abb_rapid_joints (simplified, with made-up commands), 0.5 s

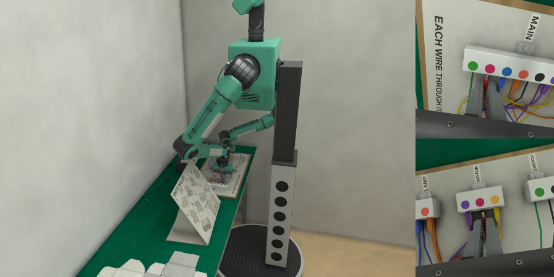R joints -23 13 -17 97 -22 -80 -65, 262 -321 24, 2 -46 -89, -100 -2 -1, 6. L joints 37 13 -117 92 28 -61 17, 216 -12 23, 0 -9 -100, 100 1 0, 7. Torso joints 897. Base. Camera -165 1485 990, 27 -87 -41, -96 -29 -3
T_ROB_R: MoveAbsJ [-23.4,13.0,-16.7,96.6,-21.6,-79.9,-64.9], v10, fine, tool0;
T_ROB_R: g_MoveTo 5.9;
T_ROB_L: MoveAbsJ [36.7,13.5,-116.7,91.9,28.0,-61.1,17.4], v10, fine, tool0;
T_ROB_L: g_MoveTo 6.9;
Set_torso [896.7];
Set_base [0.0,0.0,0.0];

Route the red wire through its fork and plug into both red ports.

T_ROB_R: MoveAbsJ [-23.1,13.6,-15.9,96.5,-20.4,-80.2,-65.5], v20, fine, tool0;
T_ROB_R: g_MoveTo 0.0;
T_ROB_L: MoveAbsJ [36.8,14.9,-117.0,92.7,27.0,-60.9,17.6], v20, fine, tool0;
T_ROB_L: g_MoveTo 7.8;
Set_base [0.0,0.1,0.0];
